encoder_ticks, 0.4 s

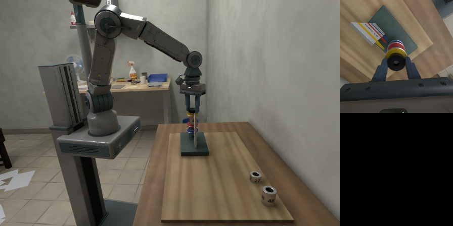R joints 38 27 56 109 154 -58 145, 511 48 1045, 0 0 -100, -90 43 0, 38. Torso joints 544. Camera 624 -803 1328, -24 91 -33, 97 24 -5
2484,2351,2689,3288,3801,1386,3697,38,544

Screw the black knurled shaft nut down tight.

2418,2313,2590,3288,3862,1405,4011,28,544
